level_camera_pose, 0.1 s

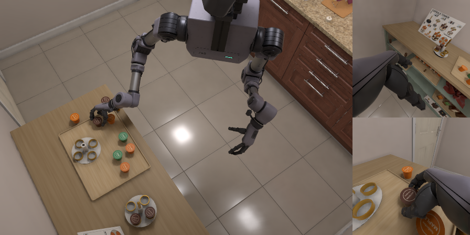R -405 1574 873, -32 82 -48, -84 0 55, 57, tips 15 11 124, 24 82 125, 5 83 125, -11 40 66, -27 38 60. L 295 1406 682, -70 69 15, -2 -23 97, 96, tips 15 12 123, 26 -105 124, 5 -106 125, -16 -106 122, -40 -102 103. Base. Camera 1614, 2 87 50, 100 -2 0
R399893468468582452416500555057t500500500i500500500m500500500r500500500l500500500 L574852420430569515498477597096t500500500i500500500m500500500r500500500l500500500 B500500500

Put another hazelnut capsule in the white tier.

R399893468468582452416499555049t500506500i500495500m500495500l500500499
